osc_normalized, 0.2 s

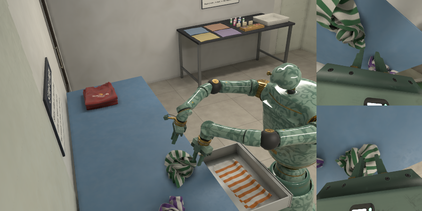R 716 -199 964, 34 -10 -94, -26 -97 1, 32. L 661 7 949, 33 -1 -94, -29 95 -11, 32. Base. Camera 1118 1033 1986, -22 -83 -51, -95 31 -9

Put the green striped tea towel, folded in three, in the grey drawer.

[0.000, 0.000, 0.000, 0.000, 0.000, 0.000, 0.43, -0.056, -0.040, -0.053, -0.179, -0.053, 0.059, 0.43, 0.000, 0.000, 0.000]
